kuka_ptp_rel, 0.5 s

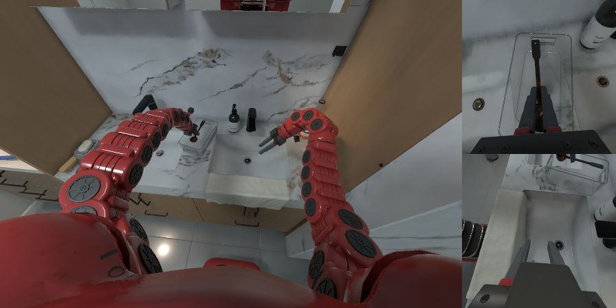R joints 27 22 -12 12 28 -39 -82, 683 -94 137, 0 57 -82, 100 0 -1, 36. L joints 47 35 -25 -9 20 -12 166, 796 281 95, 51 -6 -86, -10 -100 1, 8. Torso joints 698. Camera 160 8 738, 62 6 -79, 10 -99 0

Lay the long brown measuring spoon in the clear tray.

R: PTP_REL {A1 0.03, A2 -0.06, A3 0.00, A4 0.09, A5 -0.02, A6 -0.06, A7 0.03}
L: PTP_REL {A1 -5.61, A2 -2.48, A3 4.71, A4 0.20, A5 -5.05, A6 1.33, A7 -2.07}
L: GRIP(0.0)
